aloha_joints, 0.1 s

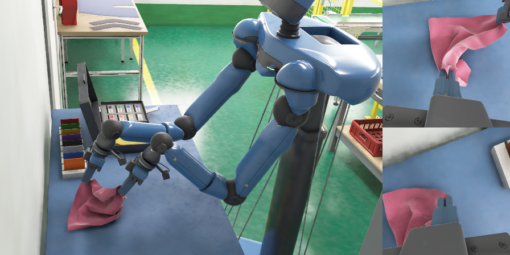R joints -21 42 68 -8 -86 27, 721 -8 86, 43 1 -90, -12 -99 -7, 2. L joints -14 17 114 -8 -97 -6, 598 120 118, 56 0 -83, -23 -96 -16, 2. Torso joints 595. Base. Camera 727 1365 1102, -24 -83 -50, -97 23 8
[-0.240, 0.290, 1.996, -0.135, -1.697, -0.100, 0.02, -0.361, 0.733, 1.185, -0.146, -1.494, 0.476, 0.02, 0.595, 0.000, 0.000, 0.000]

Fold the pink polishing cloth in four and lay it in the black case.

[-0.234, 0.286, 2.029, -0.135, -1.723, -0.221, 0.03, -0.353, 0.672, 1.337, -0.154, -1.550, 0.593, 0.03, 0.595, 0.000, 0.000, 0.000]
